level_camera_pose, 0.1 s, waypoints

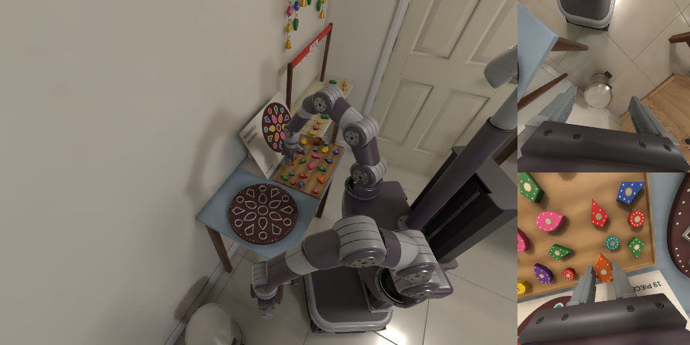R 120 960 894, -1 100 1, -59 0 -81, 32. L -16 895 210, 0 100 0, 2 0 -100, 94. Base. Camera 1030, -4 76 65, 100 5 0
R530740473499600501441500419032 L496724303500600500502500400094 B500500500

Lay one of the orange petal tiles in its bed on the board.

R521739461499600500490500401022 L496724302500600500502500400094 B500500501
